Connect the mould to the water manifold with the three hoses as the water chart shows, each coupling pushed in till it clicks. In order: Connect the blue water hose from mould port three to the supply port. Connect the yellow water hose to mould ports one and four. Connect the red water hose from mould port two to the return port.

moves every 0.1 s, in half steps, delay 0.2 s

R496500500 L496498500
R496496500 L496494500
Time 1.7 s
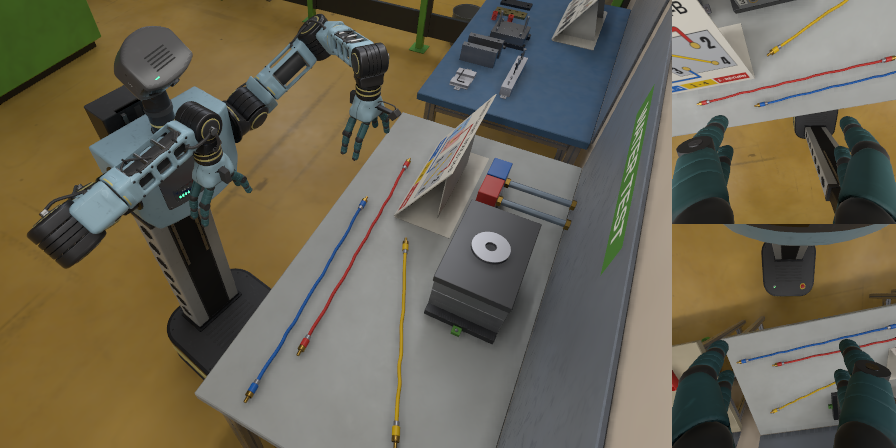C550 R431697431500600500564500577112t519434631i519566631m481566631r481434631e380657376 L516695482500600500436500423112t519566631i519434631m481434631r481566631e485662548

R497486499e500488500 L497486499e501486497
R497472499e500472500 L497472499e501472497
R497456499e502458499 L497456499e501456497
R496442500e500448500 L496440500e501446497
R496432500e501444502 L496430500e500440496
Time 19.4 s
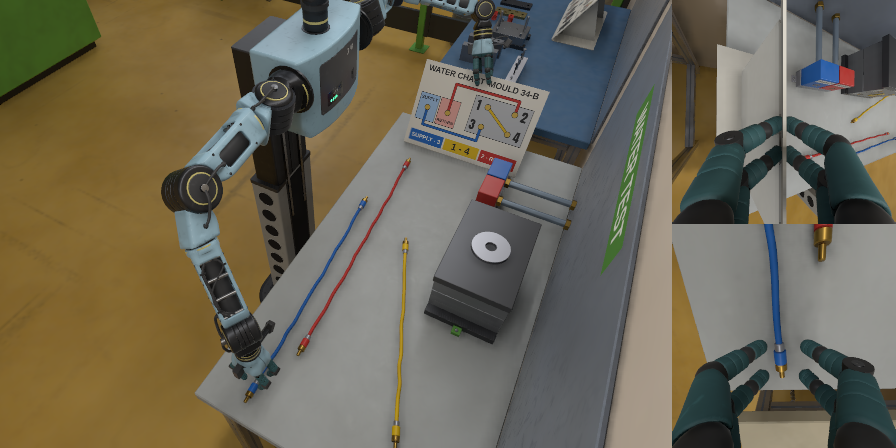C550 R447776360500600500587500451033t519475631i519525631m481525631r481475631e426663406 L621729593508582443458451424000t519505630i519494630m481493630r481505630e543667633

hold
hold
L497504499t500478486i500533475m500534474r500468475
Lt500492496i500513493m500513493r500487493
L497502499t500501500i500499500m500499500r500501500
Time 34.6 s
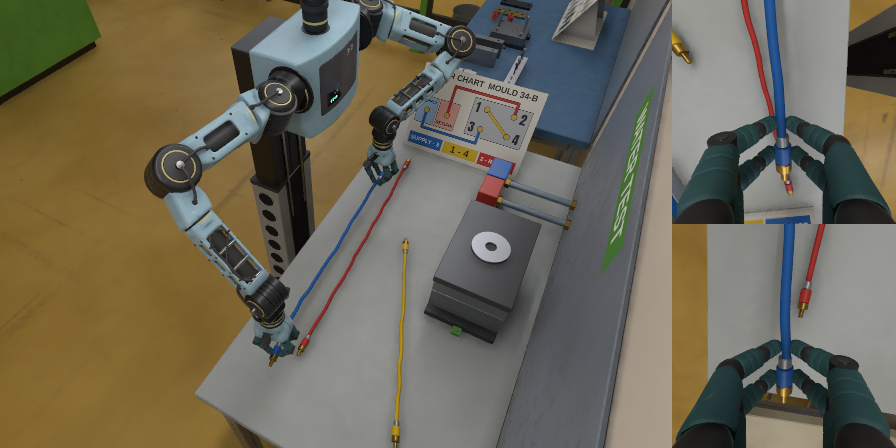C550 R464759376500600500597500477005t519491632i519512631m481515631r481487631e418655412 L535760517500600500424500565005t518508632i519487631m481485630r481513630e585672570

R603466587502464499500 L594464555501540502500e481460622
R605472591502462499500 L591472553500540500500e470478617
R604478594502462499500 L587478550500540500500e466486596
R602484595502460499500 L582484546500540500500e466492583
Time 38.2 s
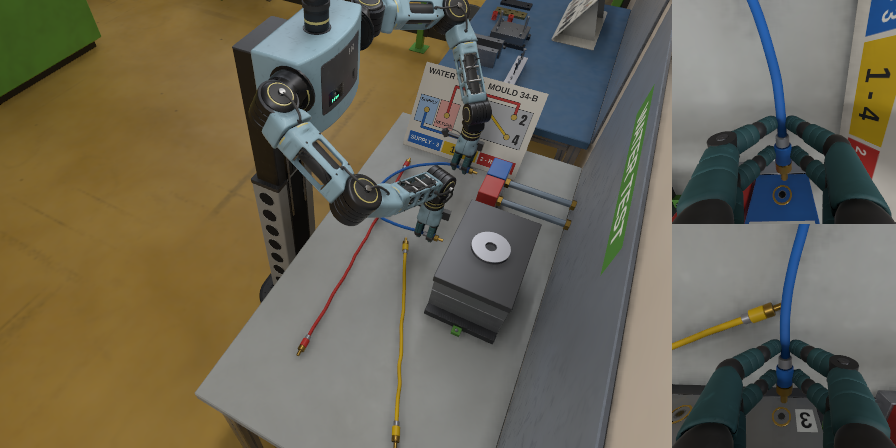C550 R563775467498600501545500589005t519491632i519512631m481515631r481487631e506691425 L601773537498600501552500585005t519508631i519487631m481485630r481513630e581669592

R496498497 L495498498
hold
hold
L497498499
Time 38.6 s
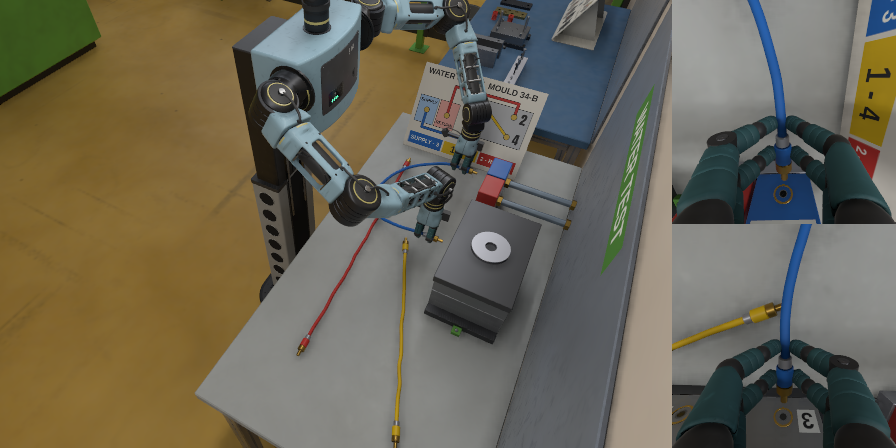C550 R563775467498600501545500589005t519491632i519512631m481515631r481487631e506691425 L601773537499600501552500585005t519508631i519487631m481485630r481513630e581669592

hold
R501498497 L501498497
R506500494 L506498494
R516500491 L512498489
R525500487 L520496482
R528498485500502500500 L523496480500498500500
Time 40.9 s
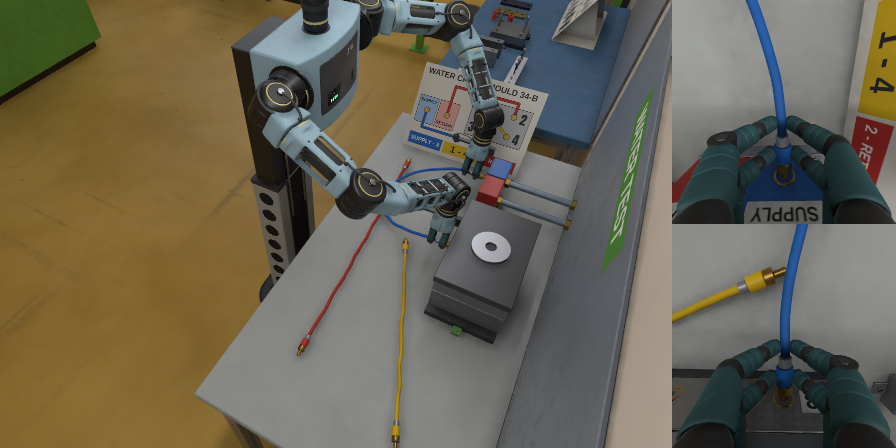C550 R572776462498600501545500589005t519491632i519512631m481515631r481487631e510692430 L609774532498600501552500586005t519508631i519487631m481485630r481513630e583671584

R525498484499500498500 L524498485
R527498483 L525498484
R527500483
L524500485
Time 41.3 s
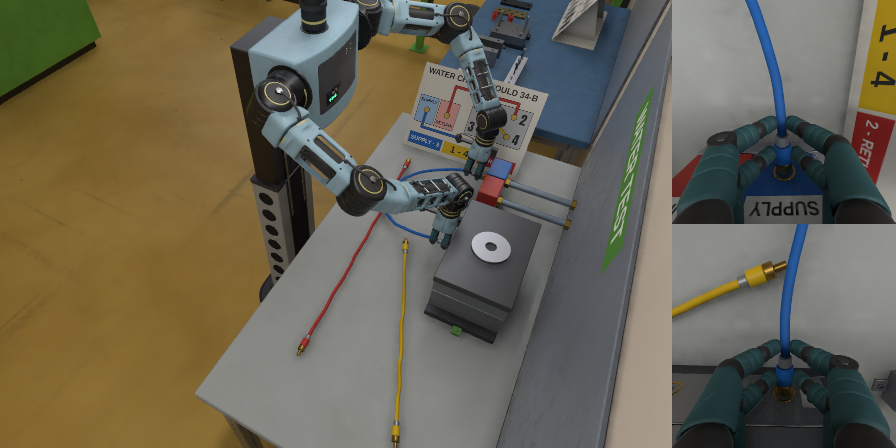C550 R574776461498600501545500589005t519491632i519512631m481515631r481486631e511692433 L611774531498600502552500586005t519508631i519487631m481485630r481513630e584672581

hold
hold
hold
R513500491 L513500491
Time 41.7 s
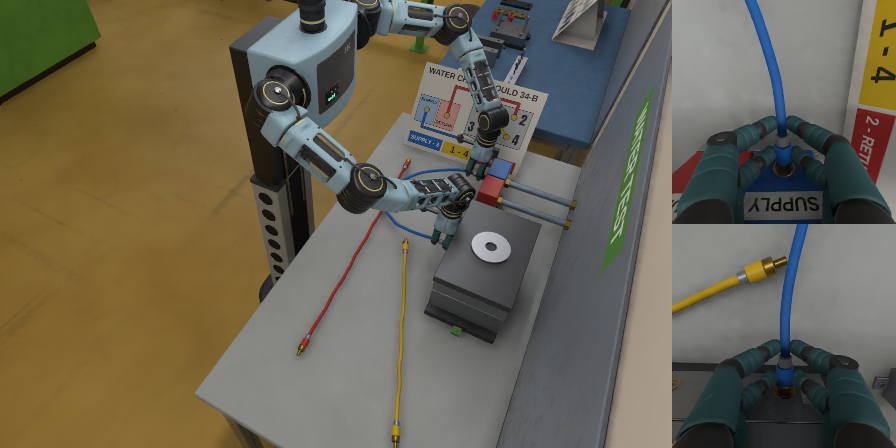C550 R574776461497600501545500589005t519491632i519512631m481515631r481486631e512692433 L612774530498600502552500586005t519508631i519487631m481485630r481513630e584672581

R506500494 L508500493
R503500496 L504498495
R497500499 L501498497
R496500500 L497498499
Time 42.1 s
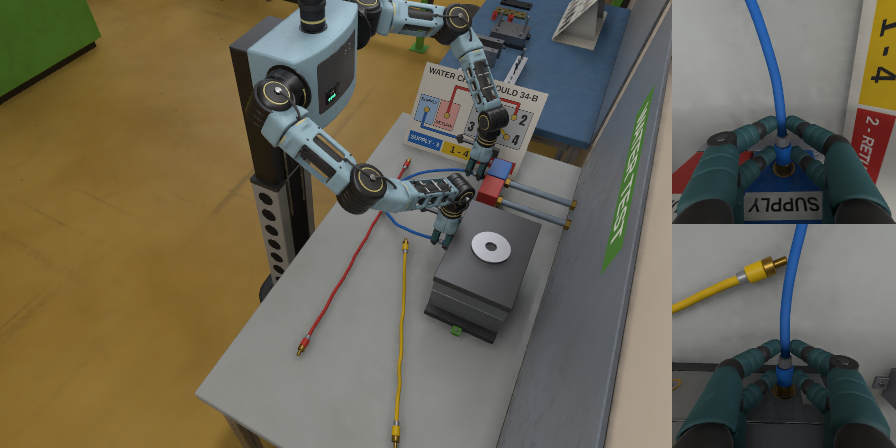C550 R574776461498600501545500589005t519491632i519512631m481515631r481486631e511692432 L612774530498600502552500585005t519508631i519487631m481485630r481513630e584672581

R496498500 L497498499
R496498500 L497498499
hold
hold
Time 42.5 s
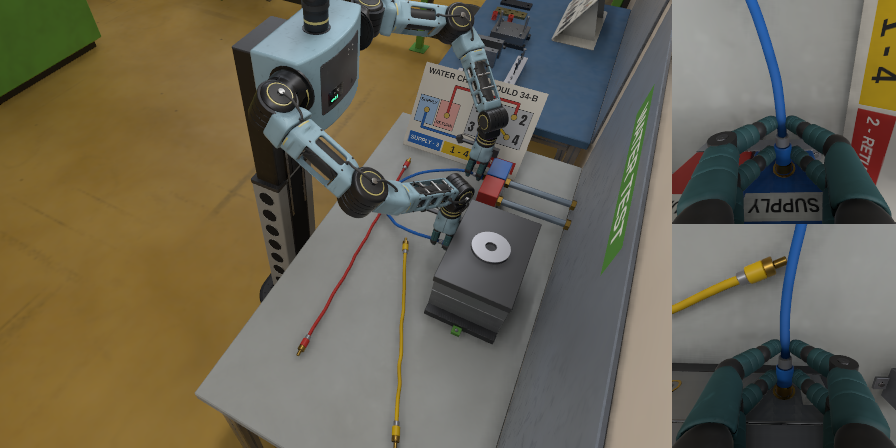C550 R574776461498600501545500589005t519491632i519512631m481515631r481486631e510692431 L612774530498600501552500586005t519508631i519487631m481485630r481513630e584671583

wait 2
R497500499t500530479i500458467m500458469r500541469 L499498498t500471480i500542469m500540472r500461471
Rt500514491i500476486m500475486r500524487 Lt500487491i500524486m500523488r500477487
R499500498t500493498i500502498m500500498r500499498 L501498497t500509498i500499498m500500499r500502499
Rt500485500i500513500m500510500r500489500 Lt500517500i500488500m500490501r500511501
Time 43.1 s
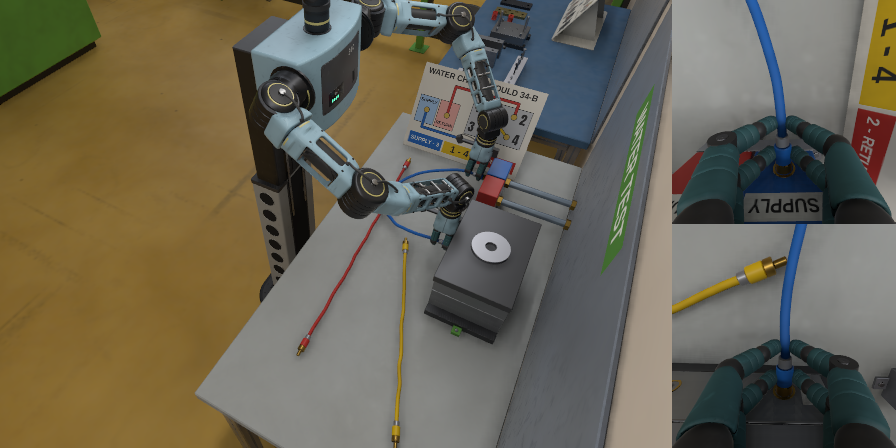C550 R574776461498600501545500589005t519490632i519512631m481515631r481486631e510692431 L612774530498600501552500586005t519508631i519487631m481485630r481513630e584671583

Rt500484500i500515500m500512500r500488500 Lt500518501i500485501m500489501r500512501
Rt500489501m500511501r500489501 Lt500511501m500489501r500511501
Rt500497500i500505500m500504500r500496500 Lt500503500i500495500m500496500r500505500
Ri500501500 Li500499500r500501500
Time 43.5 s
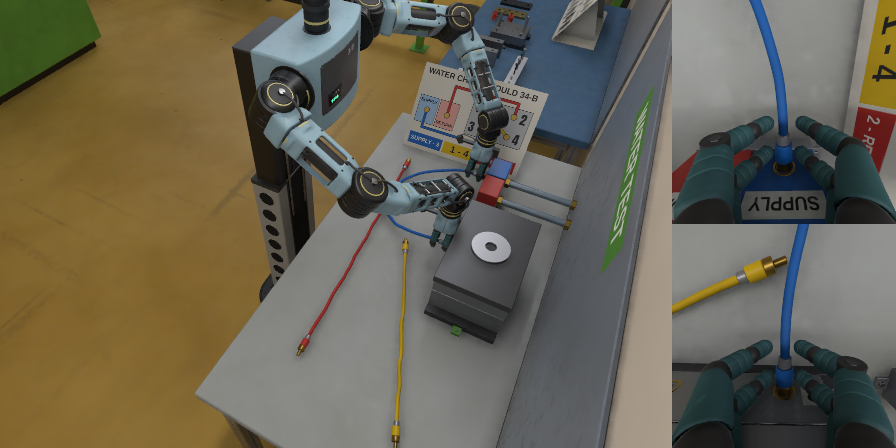C550 R574776461498600501545500589027t519478631i519521631m481522631r481479631e510692431 L612774530498600501552500586027t519523631i519479630m481478631r481521631e584671583

Rm500499500r500501500 Lt500499500i500501500m500501500r500499500
R496496500i500499500e505492502 L496496500
R496484500 L496486500
R494470501 L493470499
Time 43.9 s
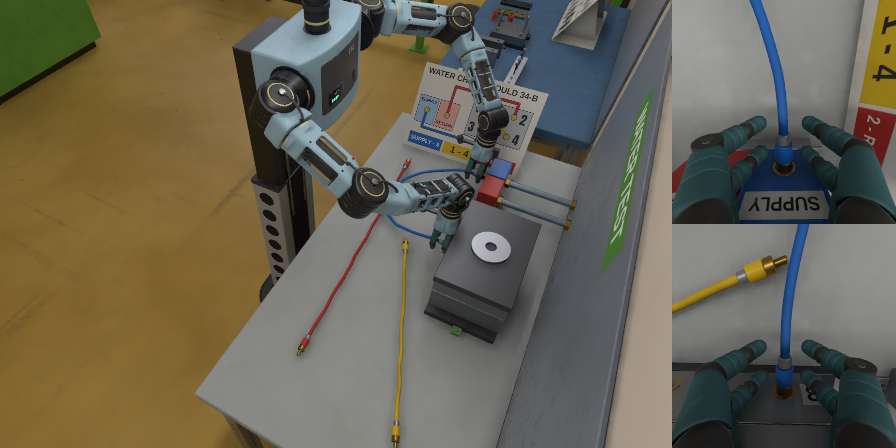C550 R574776461498600501545500589035t519475631i519526631m481526631r481474631e510692431 L612774530498600501552500586035t519526631i519474631m481474631r481526631e584671583

R484446495500504500500 L483446493500494500500
R471430489500508500500 L468430483500484500500
R454438475500516500500 L447438465500472500500e503468505
R443458463500522500500 L430458447500460500500e507480483
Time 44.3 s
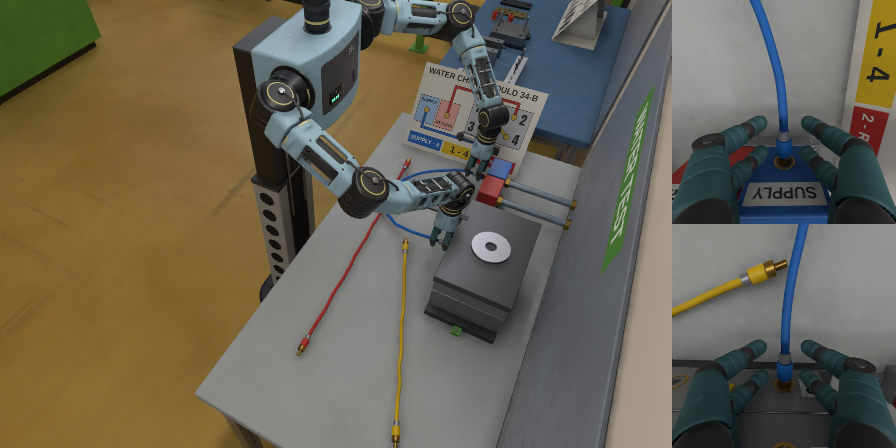C550 R573771461498600501546500589034t519475631i519525631m481525631r481475631e509688426 L611769530498600501550500586034t519525631i519475631m481475631r481525631e584668586

R436480453501528502500 L421480434500454500500e509490463
R433490448501530502500 L418494429500450500500
R433496448501530502500 L418500429500450500500
R431500449500530500500 L418500429500448500500
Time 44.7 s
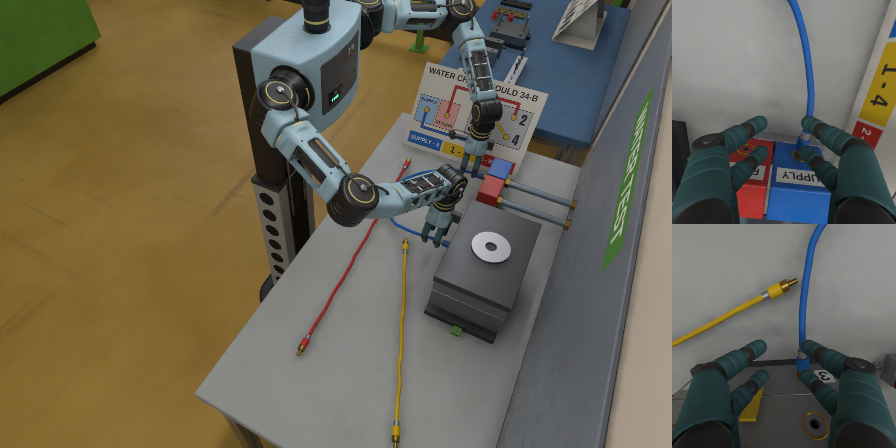C550 R564764455499600501557500582034t519475631i519525631m481525631r481475631e501686416 L601762521499600501531500595034t519525631i519475631m481475631r481525631e585665582

R434500450500530500500 L418502429500448500500
R437502448498530501500 L420502430500448500500
R441500446498530501500 L421504427500450500500e500516429
R444500444499530503500 L424504428500450500500e497516428
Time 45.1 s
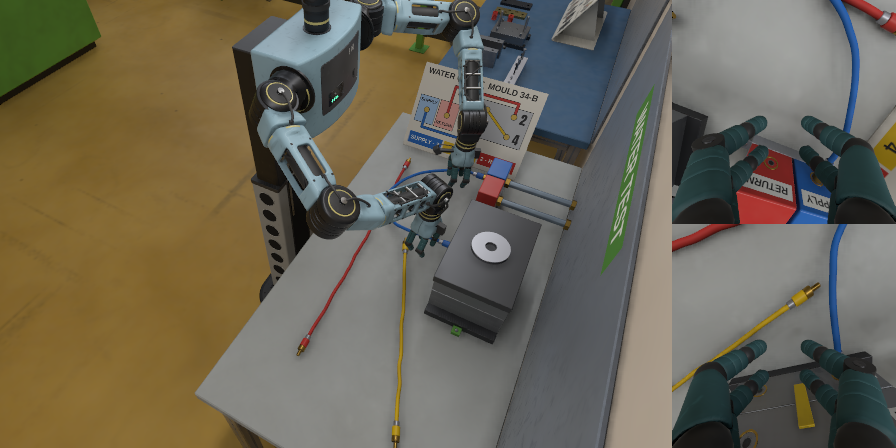C550 R554764447500600501570499571034t519475631i519525631m481525631r481475631e489685409 L588762510499600501502499600034t519525631i519475631m481475631r481525631e585667573

R449500444501530502500e446482473 L426504427500448500500e494518426
R454500441500530500500 L427504426500448500500e489520426
R457500439500530500500 L429506425498448501500
R459500438498530501500 L431508424497450499500
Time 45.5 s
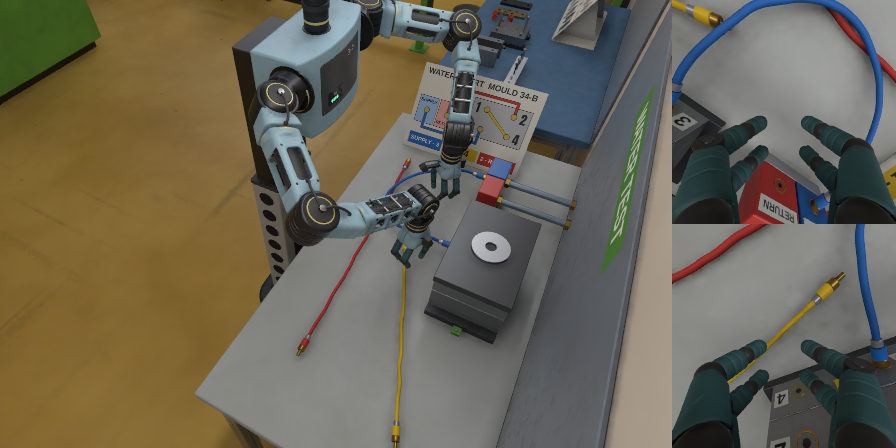C550 R546764438499600501580500560034t519475631i519525631m481525631r481475631e482683405 L577763499499600501477499597034t519525631i519475631m481475631r481525631e585669564

R461500437498532501500 L433506423499450498500
R463500436498532501500 L434506422499450498500
R464500435500532500500 L435508424500448500500
R468500433500532500500 L437508427497448499500e463526429
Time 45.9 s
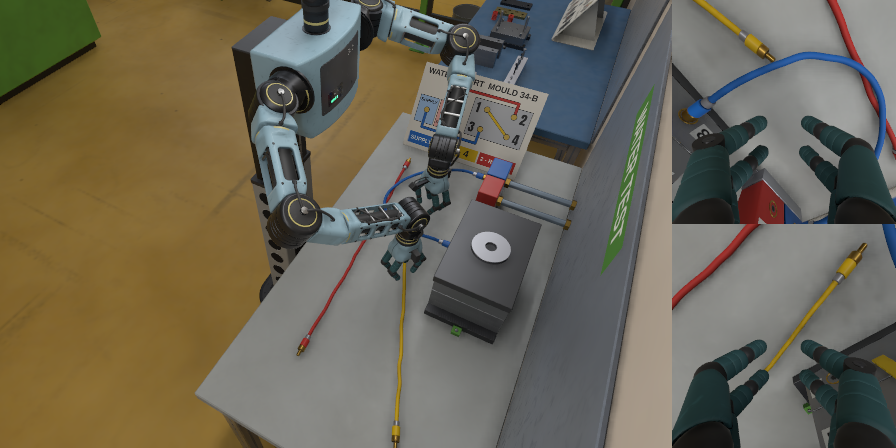C550 R539764428499600501589500545034t519475631i519525631m481525631r481475631e473681402 L566764486499600501450499586034t519525631i519475631m481475631r481525631e582673552

R472504433500532500500 L442510432497448499500e461522433
R477508433498532501500 L447512436497450499500
R485512431497532499500 L454516441499450498500
R493516429497532499500 L460518449499450498500
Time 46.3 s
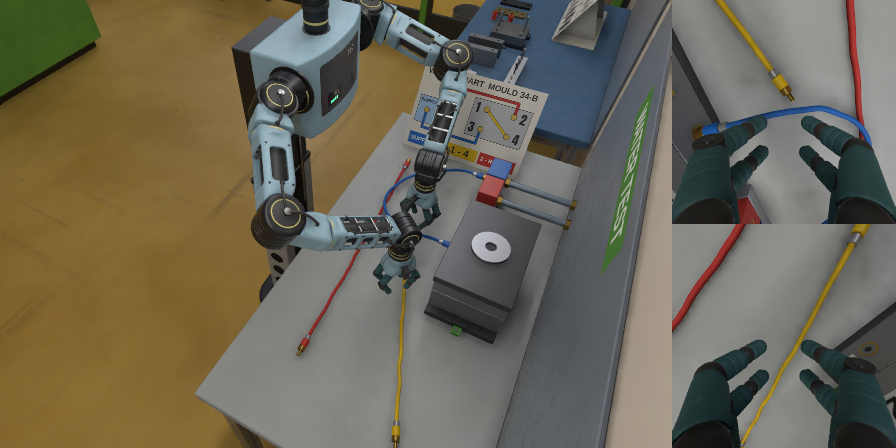C550 R534765415500600501597500526034t519475631i519525631m481525631r481475631e465678400 L555766472499600501424499565034t519525631i519475631m481475631r481525631e575679537

R505522426497532499500 L471522459499450498500
R515530423498532501500 L483526468497450499500
R525536420500532500500 L492530477497450499500
R527538421499532498500 L496532484499450498500
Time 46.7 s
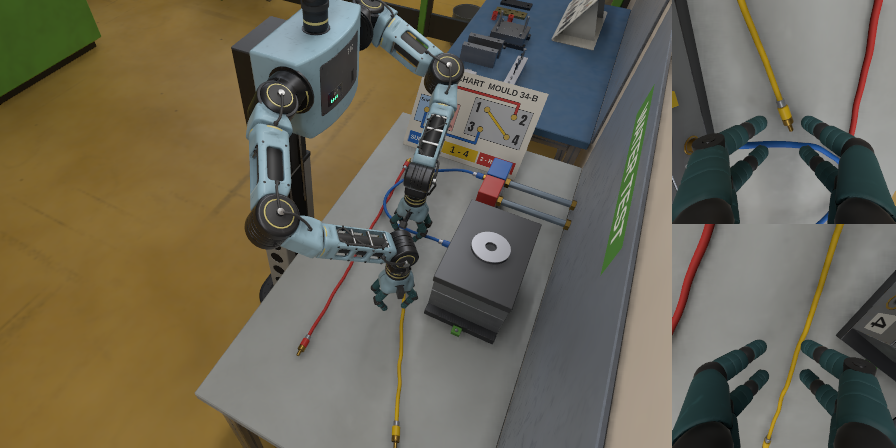C550 R533768403500600501600500508034t519475631i519525631m481525631r481475631e465679400 L548769463500600501409499541034t519525631i519475631m481475631r481525631e568683530

R525532434497526499500 L499528489499458498500
R519524451497520499500 L498520492499470498500
R511512474 L498510496499482498500
R506504490
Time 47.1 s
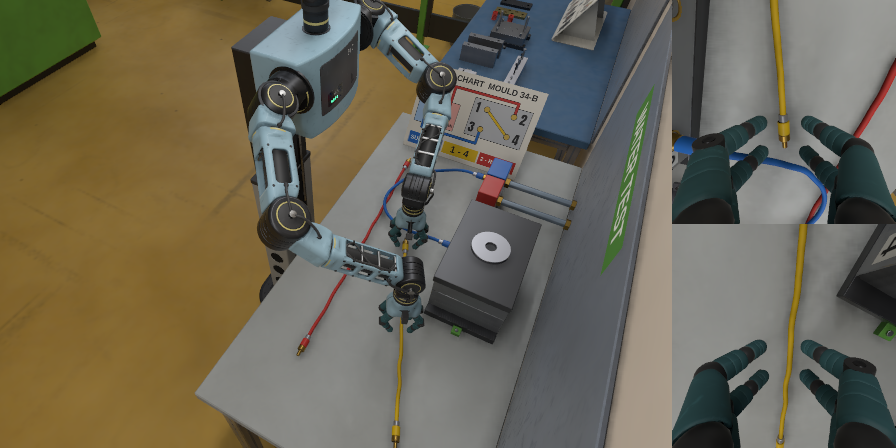C550 R537774390500600501600501491034t519475631i519525631m481525631r481475631e471683402 L548774460500600501401500515034t519525631i519475631m481475631r481525631e564687527

hold
hold
hold
hold
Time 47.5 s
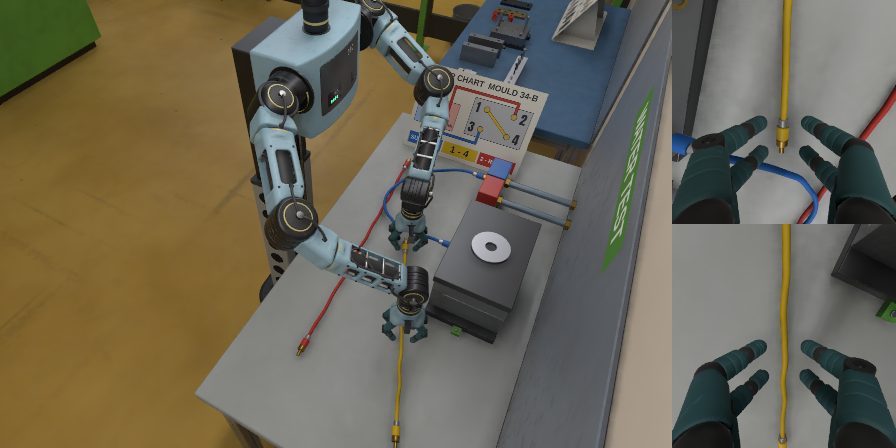C550 R538776388500600500599500488034t519475631i519525631m481525631r481475631e473683403 L548775459501600500400501510034t519525631i519475631m481475631r481525631e563688527

hold
R500498504 L500500504
R501496506 L501500506
Le502494499
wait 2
L499498503
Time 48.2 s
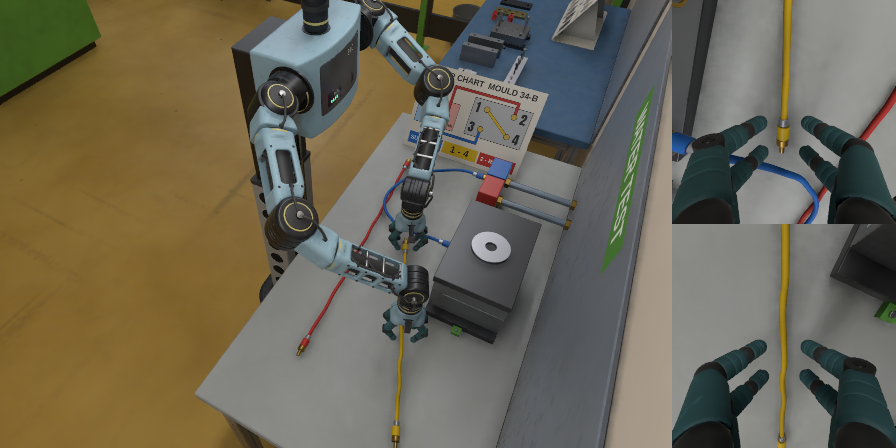C550 R539776388500600500599500488034t519475631i519525631m481525631r481475631e473683403 L548776460501600500400501510034t519525631i519475631m481475631r481525631e564687527

hold
hold
L499506503498502501500
L499516503498504501500
L497530504500506500500
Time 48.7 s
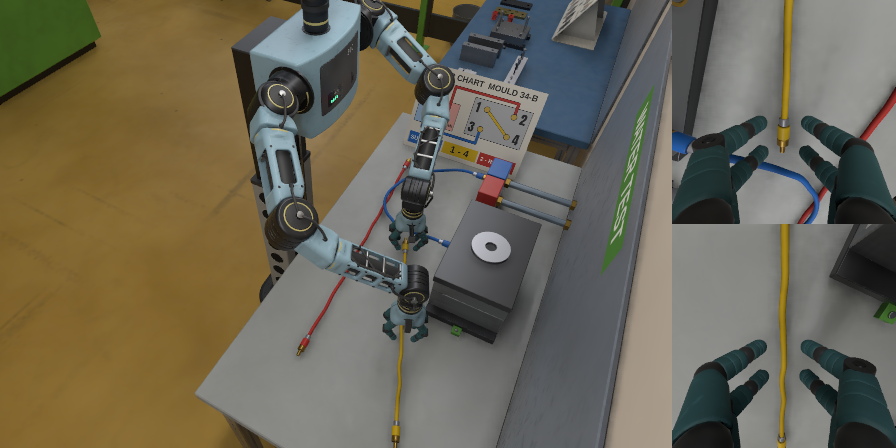C550 R539776388500600500599500488034t519475631i519525631m481525631r481475631e473683402 L548776460501600500400501510034t519525631i519475631m481475631r481525631e564687527

L496542502500508500500
L496546502500508500500
L497546504
L497538504
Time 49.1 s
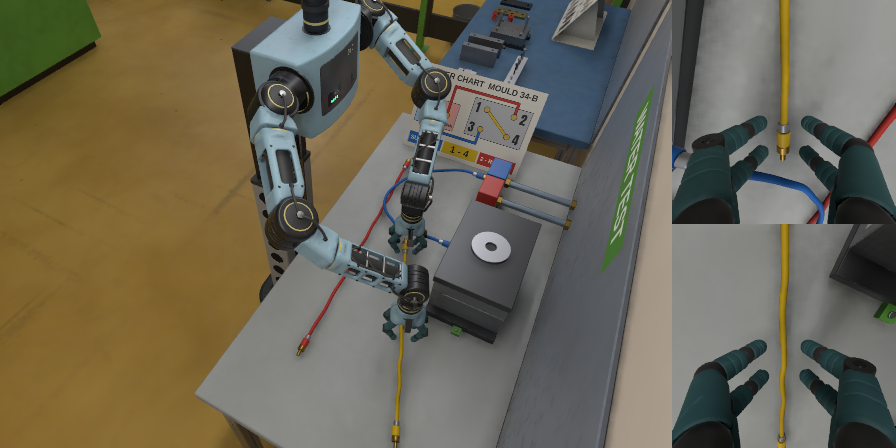C550 R539776388500600500599500488034t519475631i519525631m481525631r481475631e473683402 L548782460500600501401500514034t519525631i519475631m481475631r481525631e560690526

L500530504
L500520504
hold
hold
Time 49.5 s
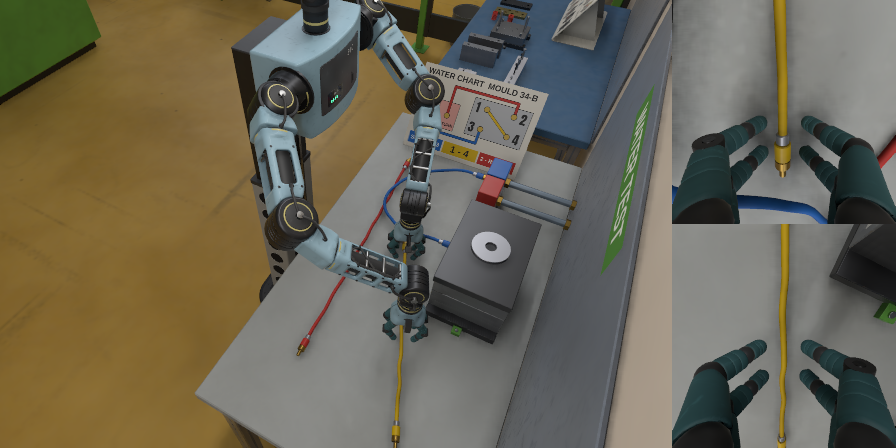C550 R539775388500600500599500488034t519475631i519525631m481525631r481475631e473683402 L548787460500600501401500515034t519525631i519475631m481475631r481525631e558693526

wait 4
Lt500495500i500504500m500505500r500495500
hold
Li500504500r500495500
L499500503t500495500i500504500m500505500r500495500
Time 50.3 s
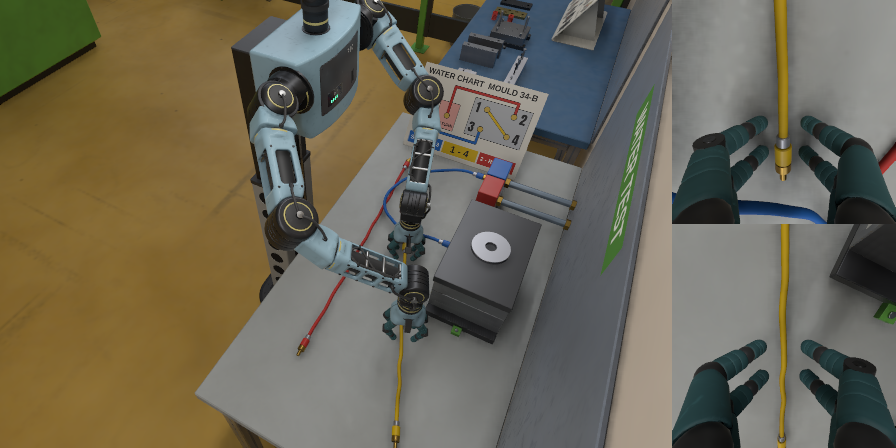C550 R539775388500600500599500488034t519475631i519525631m481525631r481475631e473683403 L548788460500600500401500515029t519522631i519477631m481477631r481522631e557694525

Lt500495500i500504500m500505500r500495500
Lt500495500i500504500r500495500
Lt500495500i500504500m500505500r500495500
Lt500495500i500504500m500505500r500495500
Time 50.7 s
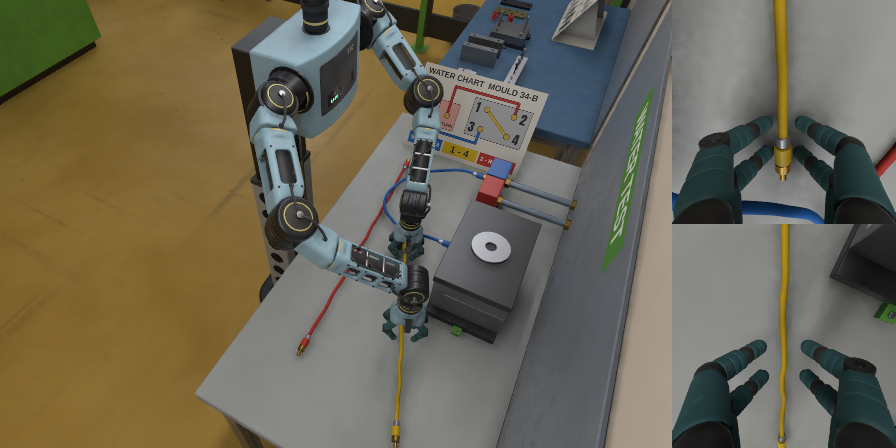C550 R539775388500600500599500488034t519475631i519525631m481525631r481475631e473683403 L548788460500600500401500515020t519518631i519482631m481482631r481517631e557694525

Lt500495500i500504500m500501500r500499500
Lt500495500i500504501m500499500
Lt500495500i500504501r500500499
Lt500495500i500505500
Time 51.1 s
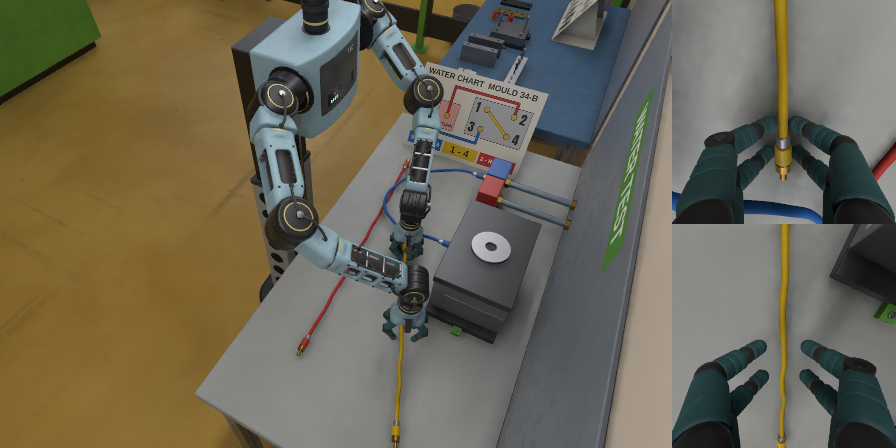C550 R539775388500600500599500488034t519475631i519525631m481525631r481475631e473683403 L548788460500600500401500515009t519512631i519486631m481482631r481516631e557694525

Lt500494500i500506500
Lt500493499i500507499
R499500503 Lt500493497i500509497m500508498r500494498
Lt500480489i500528484m500527487r500474488
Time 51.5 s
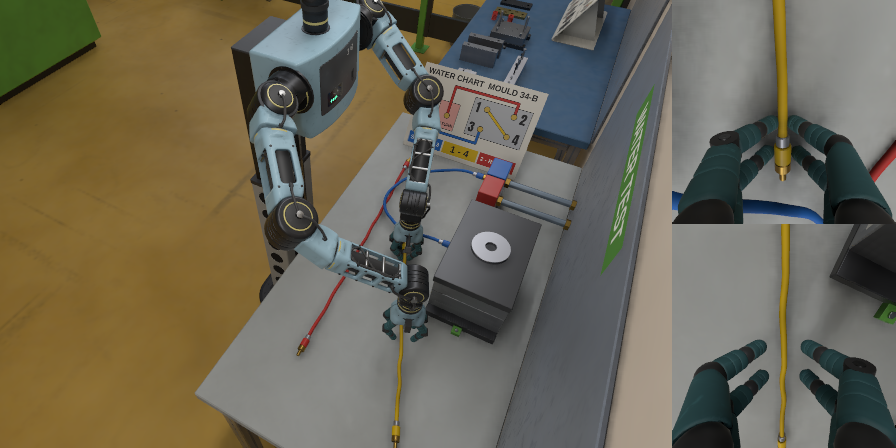C550 R538775388500600500599500488034t519475631i519525631m481525631r481475631e473683403 L548787460500600500401500515007t519510633i519487632m481481631r481516631e557694525

Lt500469480i500542469m500541473r500460474
R499498503 Lt500465475i500546460m500545465r500456466
Li500546461m500544466r500457466
hold
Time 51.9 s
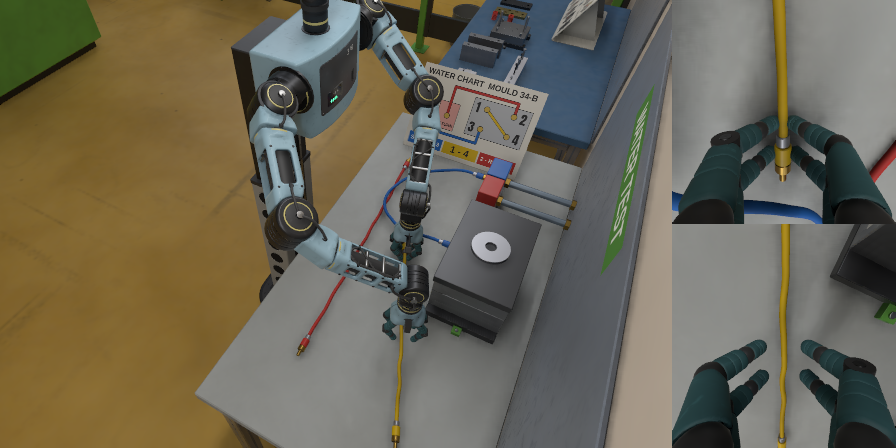C550 R538776388500600500599500488034t519475631i519525631m481525631r481475631e473684403 L548788460500600500401500515005t519510632i519489631m481485631r481513630e557694526

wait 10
L501496502
L499486498
L499470494
L498446492
L499426498e533458502
L500410512e548448512
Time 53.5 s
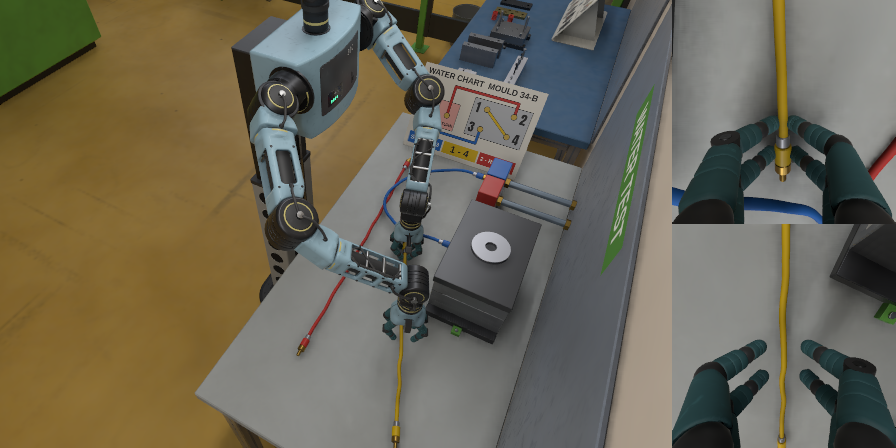C550 R539776388500600500599500488034t519475631i519525631m481525631r481475631e473683402 L548785459500600500401500515005t519510632i519489631m481485631r481513630e559692525

L503410535e562442530
L506426565
L513448594
L514468613
